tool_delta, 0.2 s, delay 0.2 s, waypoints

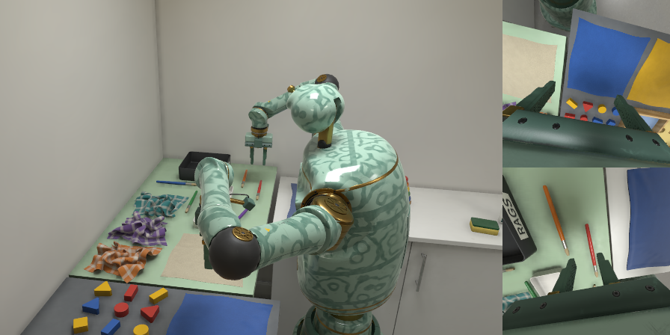R 51 738 1736, 0 100 -1, 100 0 -9, 39. L -74 654 957, 0 100 0, -14 0 -99, 110. Base. Camera 857, 1 40 91, 100 -3 0

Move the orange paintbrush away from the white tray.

R500500500501500501500 L514525500500500501500 B514476500
